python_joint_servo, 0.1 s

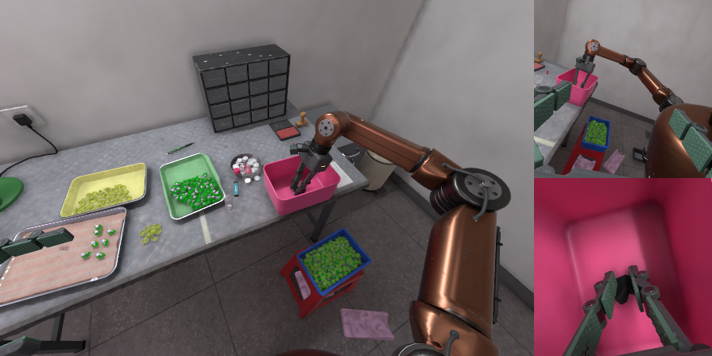R joints 101 85 -74 83 -63 85 -68, 688 -315 777, 0 31 -95, 100 -2 0, 24. L joints 57 56 22 106 -47 83 -20, 506 206 1076, -1 -100 -7, -99 0 13, 138. Torso joints 94. Camera 328 -31 1369, 58 -26 -77, -41 -91 0
right.servo_j([1.755, 1.483, -1.288, 1.440, -1.093, 1.481, -1.190])
right.gripper.move(0.024)
left.servo_j([0.987, 0.969, 0.378, 1.855, -0.813, 1.442, -0.355])
left.gripper.move(0.138)
torso.move(0.094)

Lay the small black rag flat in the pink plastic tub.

right.servo_j([1.752, 1.484, -1.289, 1.440, -1.093, 1.480, -1.192])
right.gripper.move(0.032)
